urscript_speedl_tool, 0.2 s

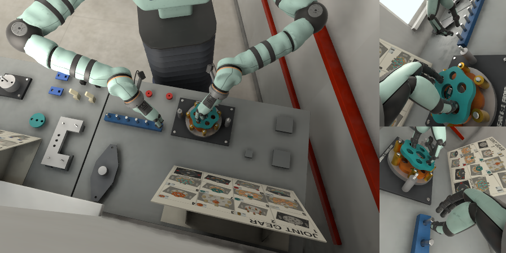R -150 854 354, 0 100 0, 74 0 -67, 18, tips 13 24 104, 20 55 105, 5 55 105. L 28 862 376, 1 100 -2, 67 1 74, 27, tips 13 -12 105, 14 -66 105, 5 -37 53. Base. Camera 924, -3 93 36, 100 3 0

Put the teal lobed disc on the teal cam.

speedl(in_tool([0.000, 0.000, 0.000, 0.00, 0.00, 0.00]), a=5) # right
rq_move(196) # right
set_thumb([0.000, 0.000, 0.000]) # right
set_index([0.000, 0.000, 0.000]) # right
set_middle([0.000, 0.000, 0.000]) # right
speedl(in_tool([0.000, 0.000, 0.021, 0.00, 0.00, 0.00]), a=5) # left
rq_move(217) # left
set_thumb([0.000, 0.000, 0.000]) # left
set_index([0.000, 0.000, 0.000]) # left
set_middle([0.000, 0.000, 0.000]) # left
set_base([0.000, 0.000, 0.00])
